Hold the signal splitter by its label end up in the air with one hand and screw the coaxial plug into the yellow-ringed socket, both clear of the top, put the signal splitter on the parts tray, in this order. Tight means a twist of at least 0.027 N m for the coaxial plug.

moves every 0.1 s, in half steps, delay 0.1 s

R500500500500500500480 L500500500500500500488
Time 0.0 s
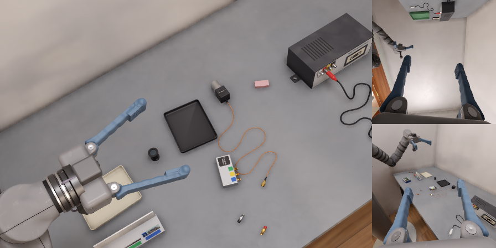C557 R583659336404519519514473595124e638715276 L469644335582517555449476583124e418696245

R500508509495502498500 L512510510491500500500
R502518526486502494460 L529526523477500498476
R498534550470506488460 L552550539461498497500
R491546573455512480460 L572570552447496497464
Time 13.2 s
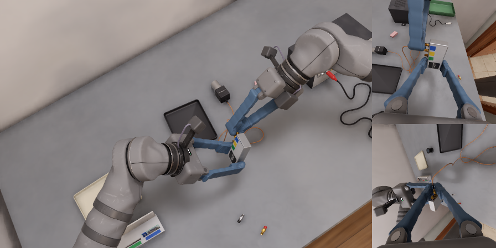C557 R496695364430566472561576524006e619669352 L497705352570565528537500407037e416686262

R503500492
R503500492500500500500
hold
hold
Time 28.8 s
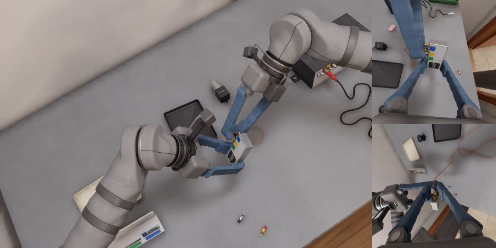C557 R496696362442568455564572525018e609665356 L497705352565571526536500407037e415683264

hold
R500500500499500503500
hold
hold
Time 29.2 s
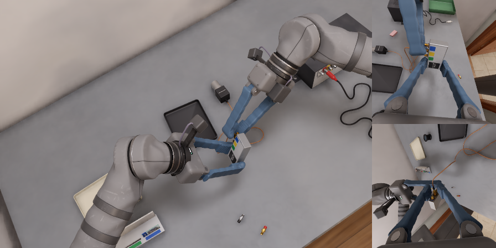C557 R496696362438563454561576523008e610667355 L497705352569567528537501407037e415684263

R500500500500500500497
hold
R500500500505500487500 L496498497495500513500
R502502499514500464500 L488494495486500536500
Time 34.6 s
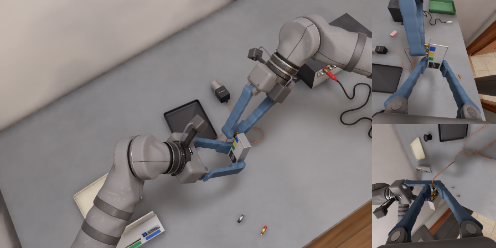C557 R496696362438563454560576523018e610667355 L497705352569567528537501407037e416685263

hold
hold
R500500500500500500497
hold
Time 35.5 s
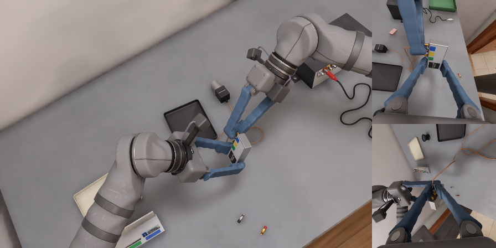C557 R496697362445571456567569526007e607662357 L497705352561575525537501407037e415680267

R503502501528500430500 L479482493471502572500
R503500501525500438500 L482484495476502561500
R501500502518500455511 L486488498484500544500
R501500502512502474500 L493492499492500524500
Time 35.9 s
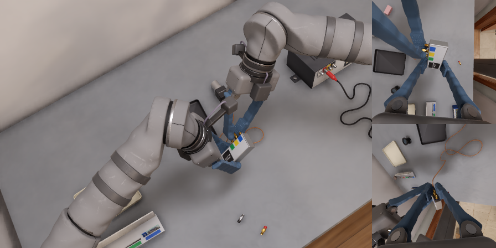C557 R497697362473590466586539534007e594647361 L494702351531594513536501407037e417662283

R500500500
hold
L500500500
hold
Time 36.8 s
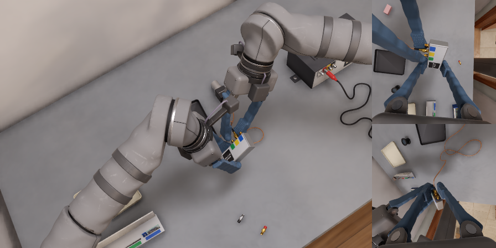C557 R496697362460584462580552531018e600653360 L495703351544588518536500407037e416669277

R498496501476500561500 L515512508525498441500
R499498503484500544489 L510508506519498457500
R499498503490502525500 L507504505510498475500
R501500502497502508500 L501502502503500492500
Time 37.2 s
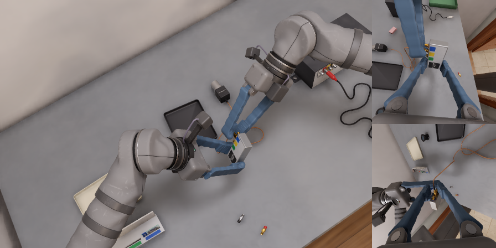C557 R496696362440565454562575524013e609665355 L497705352566570527537501407037e416683264

R500502500506500481500 L493496499492500520500
R502502499517500454497 L486492494482500545500
R502502499524500435500e422406536 L479486493474500566500
R503502501527500429500 L478482491473500571500
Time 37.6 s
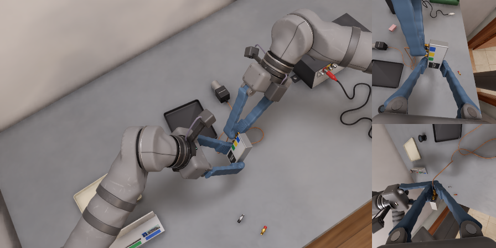C557 R496697362452577458574562528007e604658358 L496704351554581522537501407037e415675272

R503502501525500441500 L481484494476500561500
R503500501519500457511 L485486496484500544500
R501500502512502474500 L490492498490500525500
L496496500
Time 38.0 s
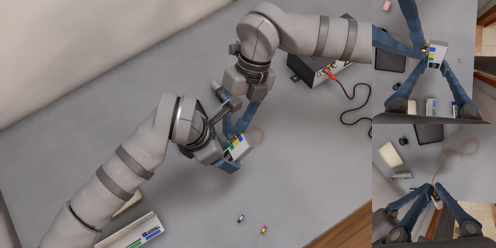C557 R497697362475591468587536534007e593646361 L493702351529595512536501407037e418660285

hold
hold
hold
R500500500500500504500 L503500501503500496500
R499500498492500524500 L508506503510502475500
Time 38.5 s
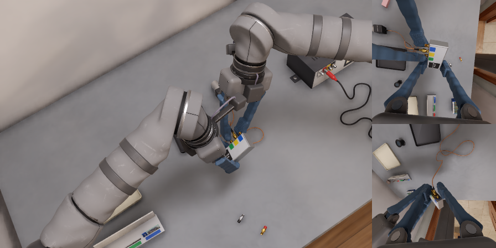C557 R496697362477592469588533534018e592645361 L493702351527596512537501407037e418659286

R496500497481500547500 L513512505519502453500
R496498497474500564500 L519518506526500434500
R497498499472500570500 L520516508527498429500
R498496501476500561500 L517512507524498439500
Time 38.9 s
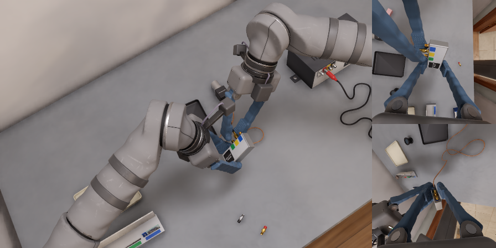C557 R496697362457581460577556530018e604658358 L495704351549585519536501407037e415675273

R498498501482500545489 L510506506519498457500
R498498501491502527500
L501502502505500488500
R500500500498500505500
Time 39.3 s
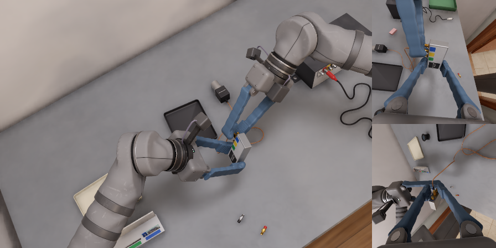C557 R496696362439564454561575524008e610666355 L497705352567569527537501407037e415684264

R500500500501500497497 L500500500499500503500
R500502500508500476500 L492496497489500523500
R503502501517500454500 L486490494481500547500
R503502501526500434500 L480486492474500564500
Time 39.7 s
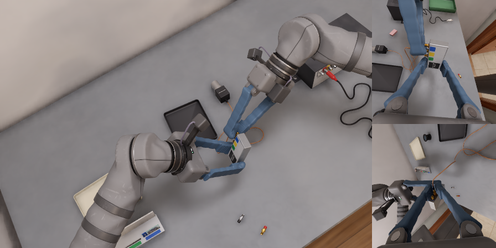C557 R496697362442568455565572525007e607662357 L497705352564573526537501407037e415680268

R503502501527500429500 L479484493473500571500
R504500503524500439500 L481484494476500561500
R503500501518500455511 L487486495484500544500
L492492497490500525500
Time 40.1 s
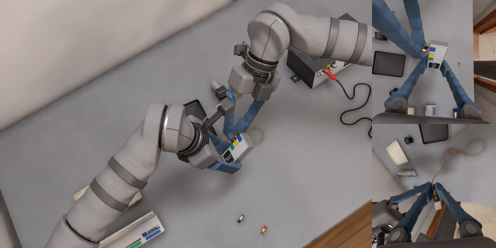C557 R496697362470589465585542533007e594647361 L494703351534593515537501407037e417662283

hold
R501500502503502496500
R501500502499502503500 L501500502501500497500
R497500499492500524500 L508506503508500476500
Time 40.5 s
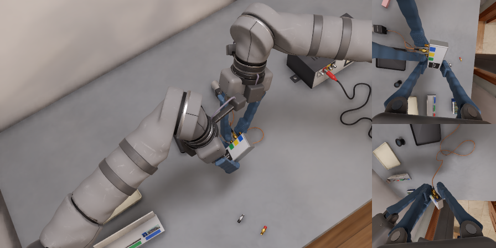C557 R497697362477592468588534534018e592645361 L493702351527596512537501407037e418659286

R496500497481500547500 L514512506519502453500
R496498497474500564500 L519518506526500434500
R497496499472500570500 L520516508529500428500
R498496501478502560500 L517512507525498441500
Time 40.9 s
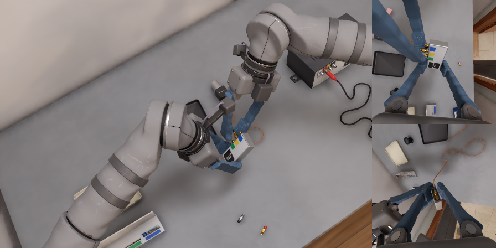C557 R496697362456581460577556530018e604657359 L496704351549585519536500407037e415674273

R498498501484502544500 L510506506519498457500
R498498501491502527500 L506502504511498477500
hold
hold
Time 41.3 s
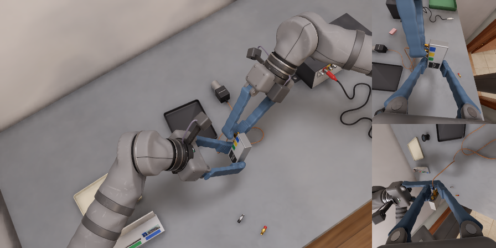C557 R496696362439564454561575524018e610666355 L497705352567569527537501407037e415684264

hold
R500500500
hold
R500500500500500500489
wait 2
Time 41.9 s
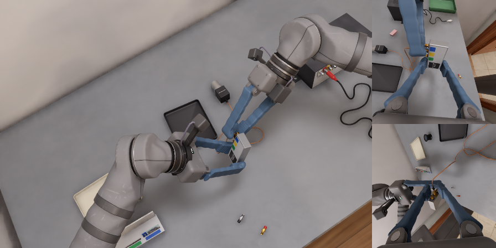C557 R496696362438563454560576523018e610666355 L497705352567569527537501407037e415684264

hold
R500500500500500500497
hold
R500500500505500487500 L496498497495500512500
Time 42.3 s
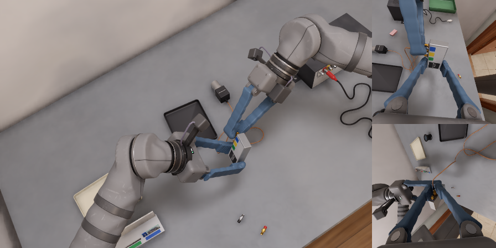C557 R496696362438563454560576523007e610666355 L497705352567569527537501407037e415684264

R502502499514498464500 L488494495485500537500
R503502501521498443500 L480488492476500561500
R504502503527500429500e410396535 L476484492472500574500
R504502503527502433500 L479482493474500569500
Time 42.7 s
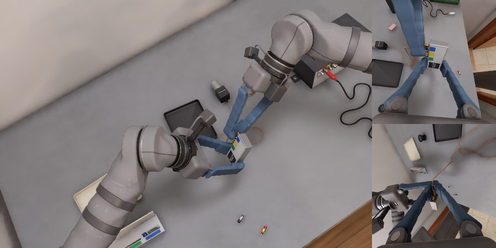C557 R496697362452577458573562529007e602656359 L496704351552582522537501407037e415671275

R504500503523502447500 L482484495479500553500
R501500502515502466511 L489490496485500534500
R501500502
L497498499
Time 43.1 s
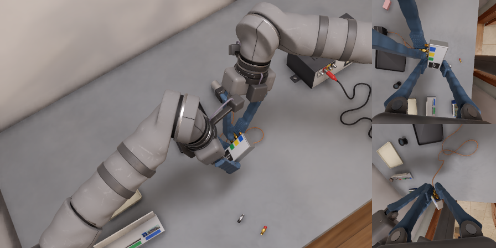C557 R497697362476592468587535534007e592645361 L493702350526596512537501407037e418658286

hold
hold
hold
R500500500495500513500 L504504503505500487500
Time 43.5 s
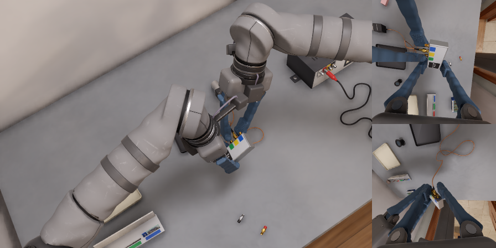C557 R497697362477592468588534534018e592645361 L493702350525596511537501407037e418658287

R497500499486500536500 L512510505514500464500
R496498497477500558500 L517516507523500442500
R496498497472500570500 L521518507528500430500
R497496499474500566500 L520514508527500433500
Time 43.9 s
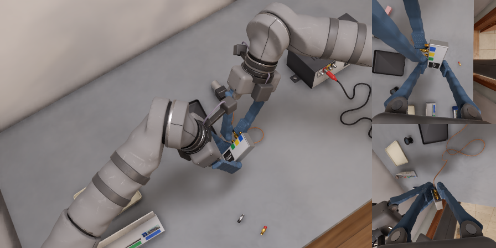C557 R496697362456581460577557530018e602656359 L495704351547586518537500407037e415671276

R498496501479500553500 L514510506521498447500
R499496503488502535489 L507504505515498466500
R499498503494502519500 L504502503
R501500502
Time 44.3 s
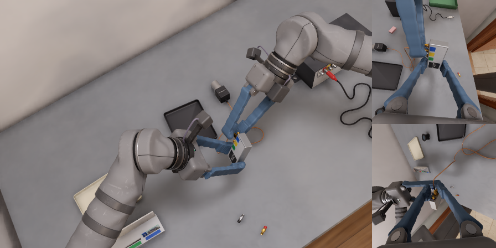C557 R496696362439564454561575524018e610666355 L497705352566571526537500407037e415682265

hold
hold
hold
R500500500500500500497
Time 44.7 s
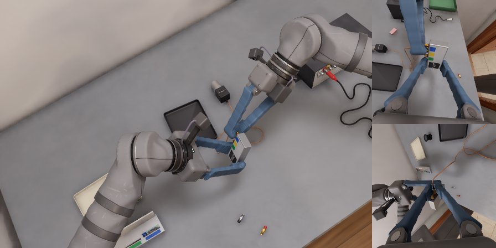C557 R496696362438563454560576523008e610667355 L497705352566570527537500407037e415683265

hold
R500500500505498487500 L496498497495500512500
R500502500514498464500 L488494495486500536500
R502502499523498442500 L481488494479502557500
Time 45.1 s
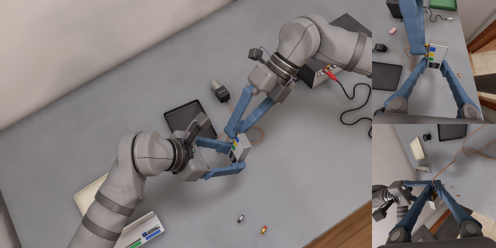C557 R496697362442568455565572525007e608664356 L497705352562574525538500407037e415680267

R503502501528500430500 L478484491473502571500
R504502503527502433500 L480482492474502566500
R502502504521502447500 L484484495479500553500
R501502502515502466511 L490488498487500533500
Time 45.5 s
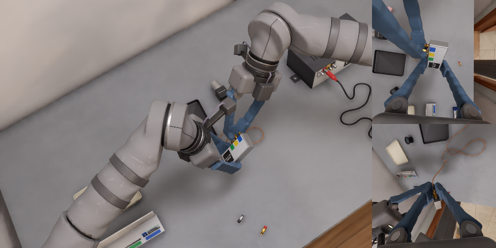C557 R496697362470589465585542533007e596648361 L494703351532594514537501407037e417662283

R501502502
hold
R500500500501500497500
L499500498
